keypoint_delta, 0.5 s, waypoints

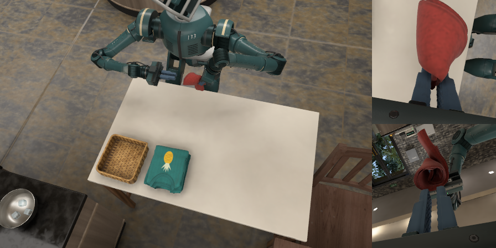R -151 1104 835, 96 -7 -28, 27 -11 96, 10. L -16 1105 798, -40 91 12, 28 0 96, 9. Base. Camera 1407, -7 88 46, 100 8 0

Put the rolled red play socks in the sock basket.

R500500500499500496501499505 L500500500498500496501500505 B501498464
